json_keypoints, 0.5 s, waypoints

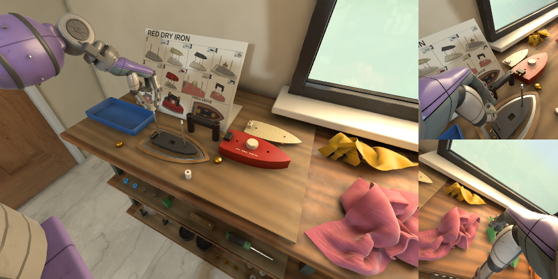R 462 -202 218, 0 0 -100, 100 0 0, 96, tips 15 -12 123, 21 106 124, 4 106 125, -13 107 122. L 418 485 165, -4 -31 -95, -99 12 0, 10, tips 15 -32 125, 24 -56 126, 7 -59 126, -10 -42 57. Base. Head 41 43. Camera 175 54 458, 55 48 -68, 65 -76 0
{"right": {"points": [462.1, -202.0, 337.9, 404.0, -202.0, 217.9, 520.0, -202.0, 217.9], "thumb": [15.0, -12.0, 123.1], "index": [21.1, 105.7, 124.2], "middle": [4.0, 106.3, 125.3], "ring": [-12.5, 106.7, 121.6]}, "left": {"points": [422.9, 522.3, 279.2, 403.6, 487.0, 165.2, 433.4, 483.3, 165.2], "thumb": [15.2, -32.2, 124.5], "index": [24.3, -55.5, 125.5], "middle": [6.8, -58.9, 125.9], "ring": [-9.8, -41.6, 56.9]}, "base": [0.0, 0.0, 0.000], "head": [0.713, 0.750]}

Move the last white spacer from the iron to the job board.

{"right": {"points": [462.2, -202.3, 337.8, 404.1, -202.3, 217.9, 520.1, -202.4, 217.8]}, "left": {"points": [495.8, 533.6, 266.2, 474.3, 501.4, 152.1, 493.2, 494.9, 152.2], "thumb": [16.3, -42.1, 121.5], "index": [22.3, -50.5, 123.5], "middle": [5.8, -51.8, 122.9], "ring": [-9.9, -42.6, 55.9]}, "base": [0.0, 0.2, 0.000], "head": [0.712, 0.751]}
